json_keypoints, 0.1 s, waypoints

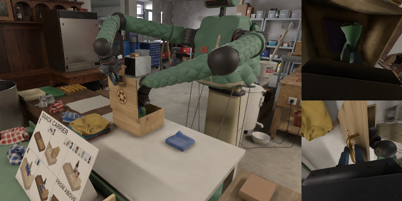R 785 -147 324, -38 -6 -92, -92 -12 38, 18. L 630 -164 109, 5 -36 -93, 3 -93 36, 11. Camera 1326 798 616, -60 -72 -35, -77 63 2
{"right": {"points": [830.0, -140.1, 434.8, 802.2, -144.4, 316.6, 767.5, -149.1, 330.9]}, "left": {"points": [623.8, -121.3, 220.8, 630.0, -178.3, 114.3, 629.1, -149.8, 103.4]}}

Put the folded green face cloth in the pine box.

{"right": {"points": [829.1, -139.5, 435.1, 802.4, -144.0, 316.6, 767.7, -148.7, 330.7]}, "left": {"points": [621.8, -110.3, 204.3, 627.9, -165.6, 97.1, 627.2, -140.8, 87.6]}}
